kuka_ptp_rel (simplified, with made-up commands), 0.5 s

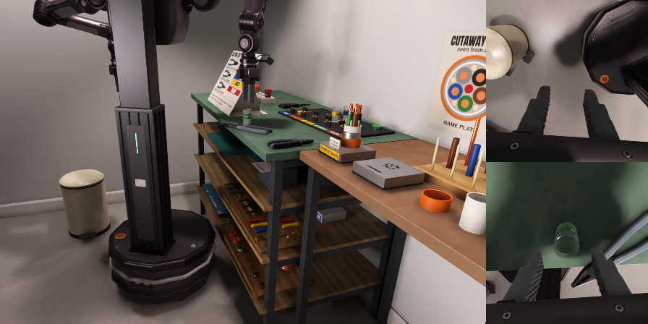R joints 9 132 -120 139 14 -5 126, -27 -422 956, 0 0 -100, -85 -53 0, 52. L joints -3 80 -30 139 -75 -31 107, 229 278 922, 0 0 -100, -50 -86 0, 36. Torso joints 830. Base. Camera -1350 -654 1187, 92 17 -35, 19 -98 2

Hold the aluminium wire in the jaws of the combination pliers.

L: PTP_REL {A1 2.78, A2 2.87, A3 2.93, A4 4.22, A5 -3.76, A6 5.33, A7 5.01}
